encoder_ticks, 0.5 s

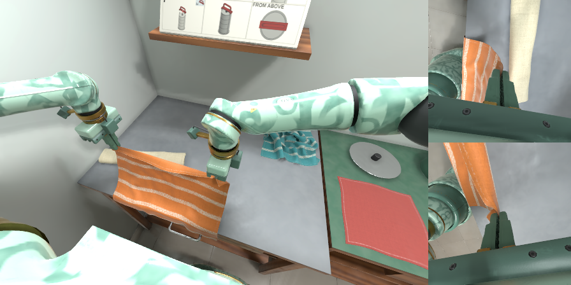R joints 102 -4 -110 94 -108 83 -19, 367 78 957, -1 -1 -100, 100 0 -1, 2. L joints 104 86 -112 112 113 -92 -36, 367 449 954, -2 -1 -100, 100 -1 -2, 2. Torso joints 358. Base. Head 18 50. Camera 132 24 1390, 61 20 -77, 31 -95 0
3212,2004,801,3113,821,2994,1835,2,3228,3023,769,3322,3338,1002,1634,2,358,0,0,2048,2254,2616

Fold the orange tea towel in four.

3135,1980,753,2966,815,2948,1745,5,3189,2896,691,3179,3294,1166,1553,0,359,0,0,2048,2254,2616
